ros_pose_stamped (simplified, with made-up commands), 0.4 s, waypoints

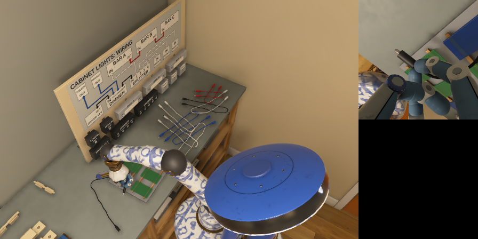R 480 133 107, -18 1 -98, 28 -96 -6, 12, tips 0 27 101, 7 -1 143, -7 -1 143. Base. Camera -104 542 1360, 36 -55 -76, -84 -54 0
pose: {position: {x: 0.4805, y: 0.1325, z: 0.1069}, orientation: {x: -0.985, y: -0.145, z: 0.087, w: 0.019}}
gripper: {position: 0.0117}
thumb: {thumb_x: 0.0000, thumb_y: 0.0275, thumb_z: 0.1006}
index: {index_x: 0.0072, index_y: -0.0010, index_z: 0.1426}
middle: {middle_x: -0.0067, middle_y: -0.0010, middle_z: 0.1425}
base: {forward: 0.0000, left: 0.0000, turn_left: 0.000}

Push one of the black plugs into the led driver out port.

pose: {position: {x: 0.5032, y: 0.0994, z: 0.1051}, orientation: {x: -0.993, y: 0.114, z: -0.005, w: 0.004}}
gripper: {position: 0.0156}
thumb: {thumb_x: 0.0000, thumb_y: 0.0284, thumb_z: 0.1003}
index: {index_x: -0.0088, index_y: -0.0033, index_z: 0.1328}
middle: {middle_x: 0.0091, middle_y: -0.0037, middle_z: 0.1324}
base: {forward: 0.0003, left: 0.0006, turn_left: 0.000}
